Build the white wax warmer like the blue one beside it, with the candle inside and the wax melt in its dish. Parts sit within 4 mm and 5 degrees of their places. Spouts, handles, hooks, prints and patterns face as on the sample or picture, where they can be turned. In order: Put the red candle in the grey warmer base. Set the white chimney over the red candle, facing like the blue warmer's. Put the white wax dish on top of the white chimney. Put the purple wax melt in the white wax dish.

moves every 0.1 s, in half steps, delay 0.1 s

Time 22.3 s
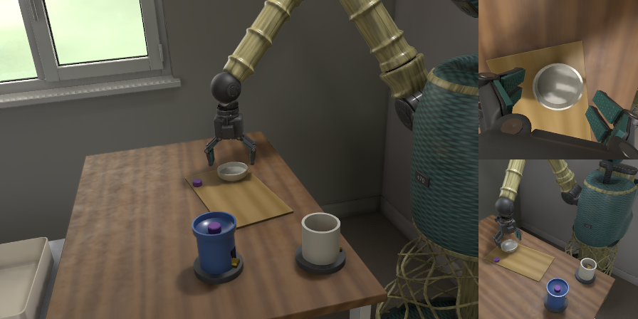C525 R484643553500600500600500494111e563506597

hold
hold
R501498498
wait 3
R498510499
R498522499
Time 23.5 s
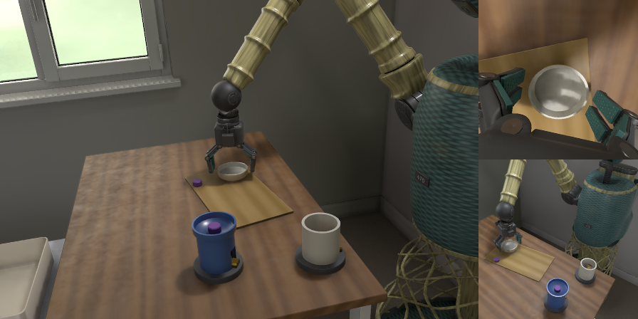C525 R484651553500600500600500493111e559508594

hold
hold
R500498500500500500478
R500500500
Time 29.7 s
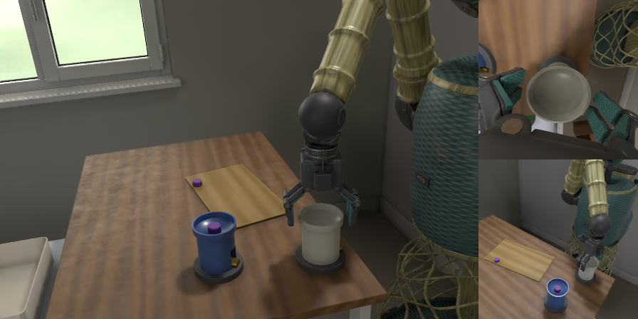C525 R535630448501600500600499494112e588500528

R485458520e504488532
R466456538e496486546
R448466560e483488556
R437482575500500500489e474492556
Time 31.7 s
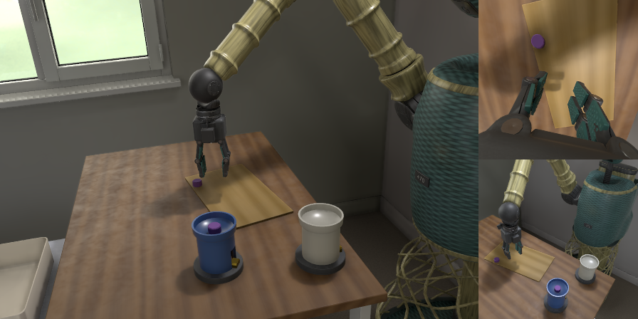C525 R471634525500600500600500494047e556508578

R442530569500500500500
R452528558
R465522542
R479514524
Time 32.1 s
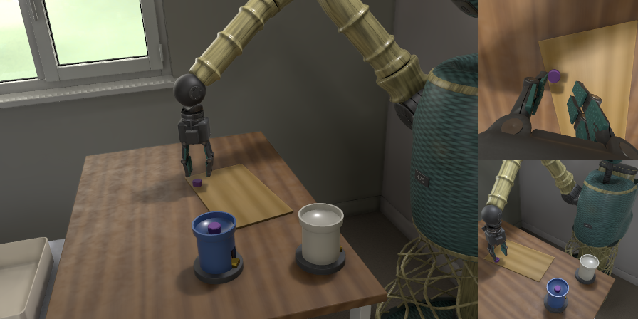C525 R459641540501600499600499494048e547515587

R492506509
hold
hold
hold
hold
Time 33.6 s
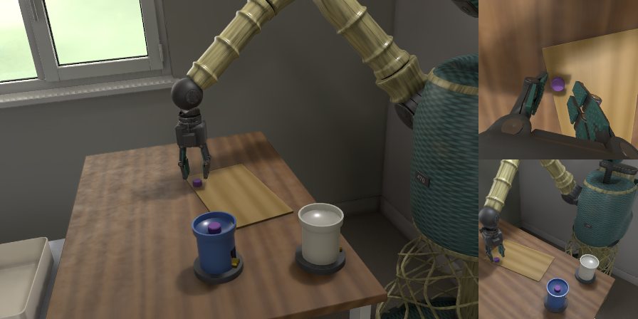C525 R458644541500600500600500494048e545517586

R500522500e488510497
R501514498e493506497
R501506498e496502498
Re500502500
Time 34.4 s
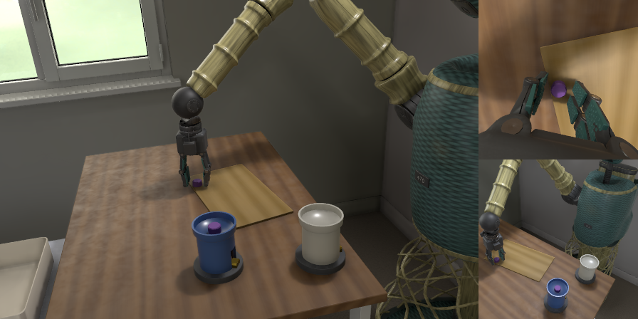C525 R457649541500600500600500494036e543519586

hold
hold
hold
R503486497
R508470491
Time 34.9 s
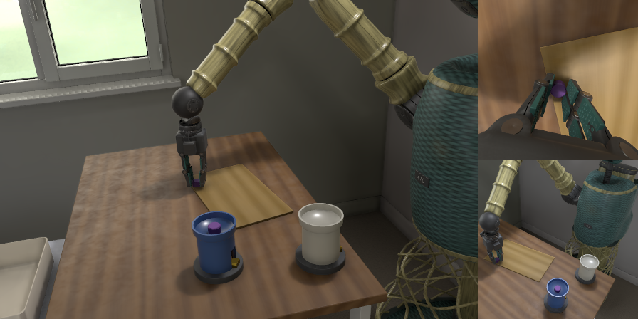C525 R458649541500600500600500494026e543518586

R524458473
R540452452e534468482
R553452436e540464473
R560456426e544464464
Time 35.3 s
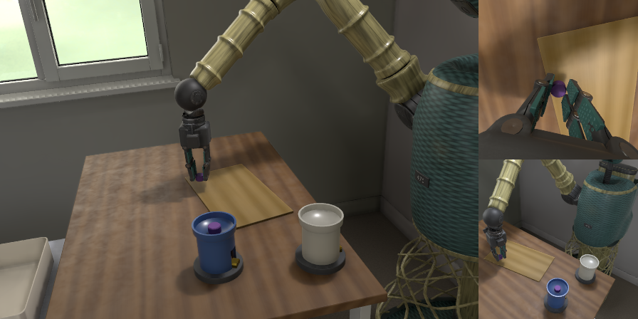C525 R462641536500600500600500494026e548514584

R565462423e542468462
R564464421e542470462
R566466422e541472461
R565468423e541474461
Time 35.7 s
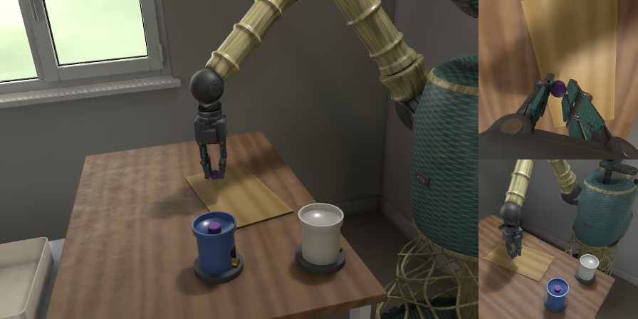C525 R476632519500600500600500494026e558506575

R566470422e541476461
R566472422e539480460
R566474422e539482460
R565476419e537484459
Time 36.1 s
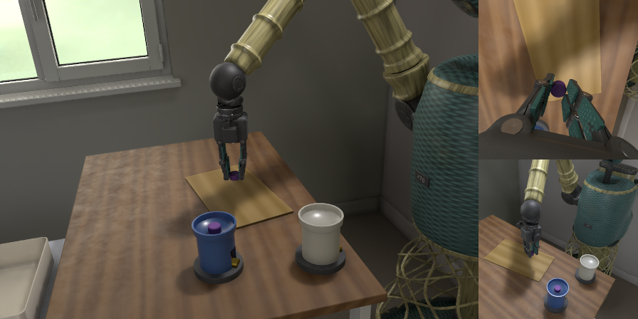C525 R490626502500600500600500494026e567501566

R565476419e537486459
R567478420e537488459
R567480420e538490457
R567480420e538492457
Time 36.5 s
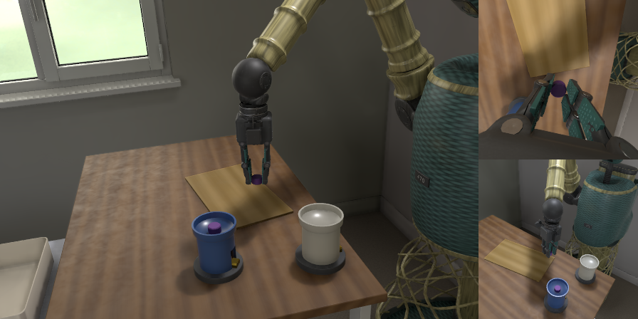C525 R506620483500600500600500494026e578497553

R567484420e536494457
R567486420e534496456
R568490418e533498453
R568494418e531500452
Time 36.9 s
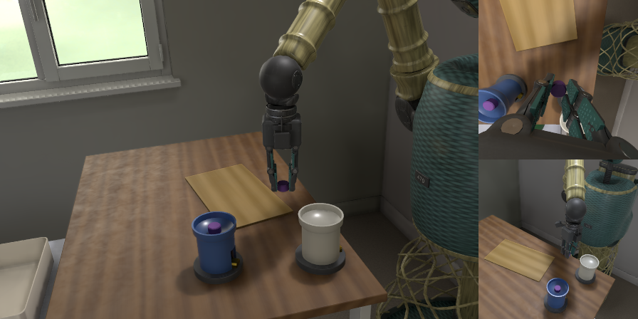C525 R519617468500600500600500494026e584496546

R560500426e528502455
R550506439e522504459
R535510458e512506472
R523510473e505504483
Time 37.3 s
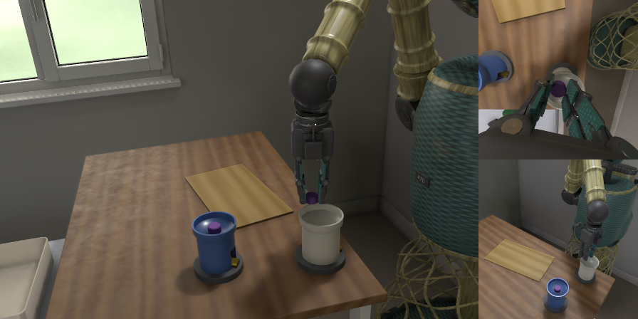C525 R533617451500600501600500494026e592497534

R509506489e501502494
Re498500499
hold
hold
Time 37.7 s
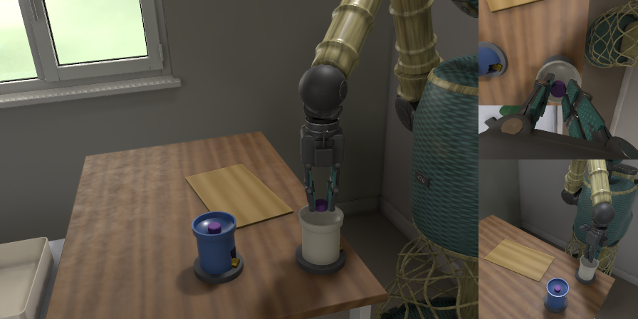C525 R535618448500600500600500494026e592497533

hold
R499512502
R501528503
R501538503
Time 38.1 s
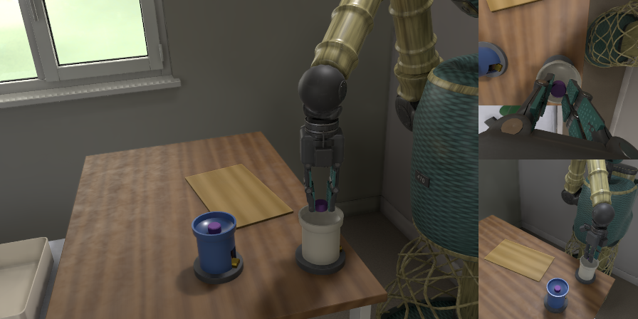C525 R535619448500600500600500494026e591497533

R500538500e488510486
R500528500e489508491
R500516500e493504495
R500506500e499500497
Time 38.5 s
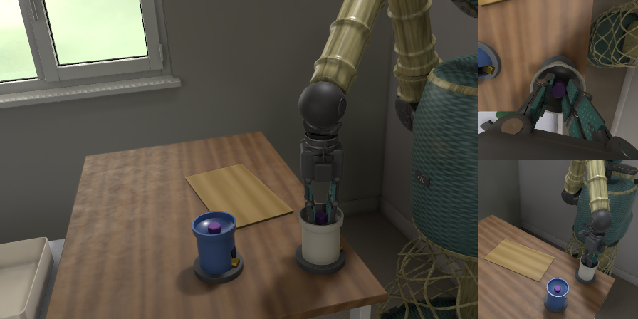C525 R535627449501600500600499494026e589499530

hold
hold
R500502500500500500505
hold
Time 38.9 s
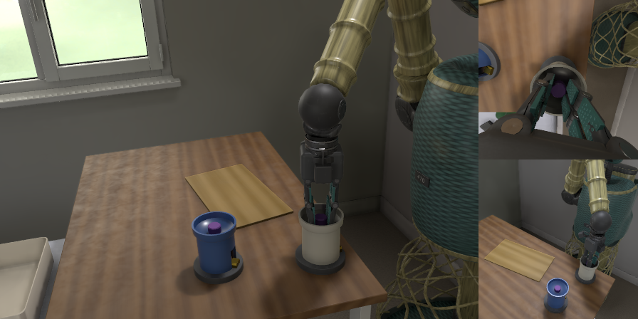C525 R535627449500600500600500494026e589499529

hold
hold
hold
hold
R500484500
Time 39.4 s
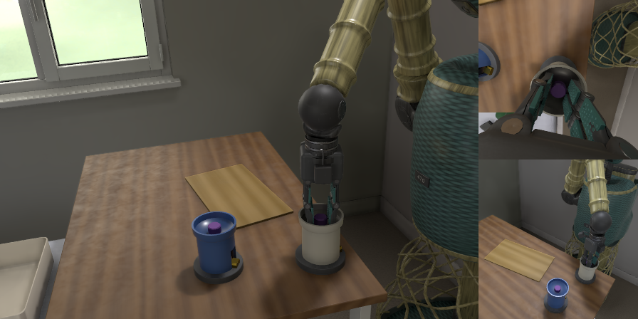C525 R535628449500600500600500494031e589499529

R502466501500500500513
R506444502e518484525
R509432504500500500540e523482534
R515428511500502500532e532478537
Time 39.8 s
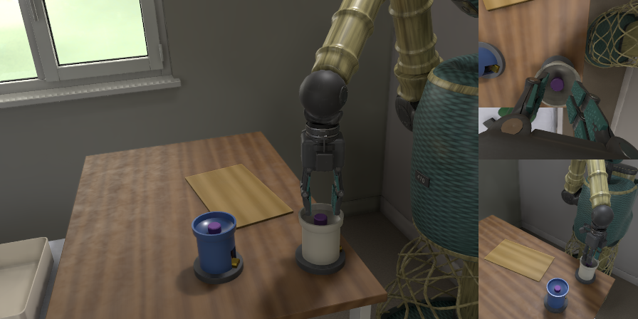C525 R536619449500600500600500494051e591497532

R524434515e536478539
R527448514e532482533
R523466512e525488524
R514484508e512494514
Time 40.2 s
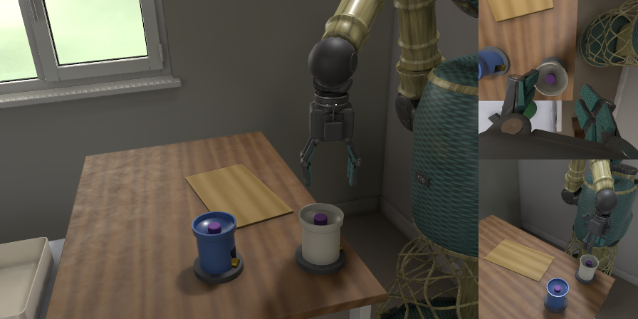C525 R541606452500600500600500493076e598493540

hold
hold
hold
hold
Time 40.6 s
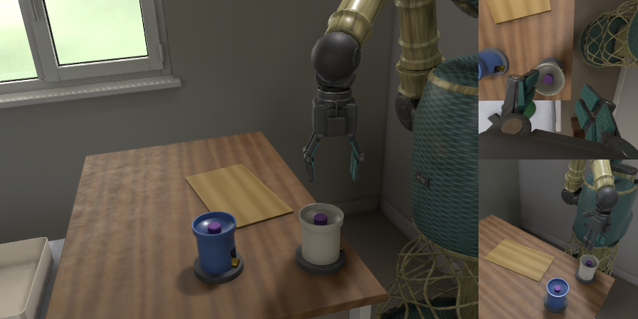C525 R542605452500600500600500493076e600492542

hold
hold
hold
R500500500
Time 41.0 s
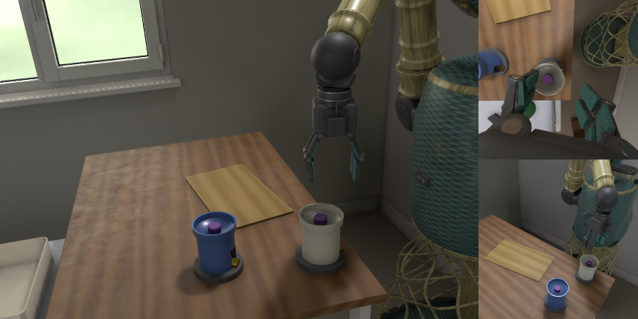C525 R542605452500600500600500493076e600492542

hold
hold
hold
hold
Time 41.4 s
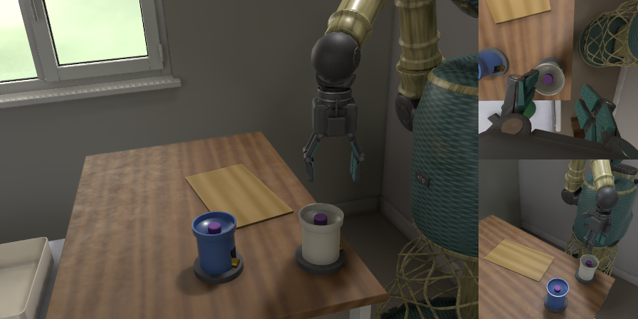C525 R542605452500600500600500493076e600492542

done
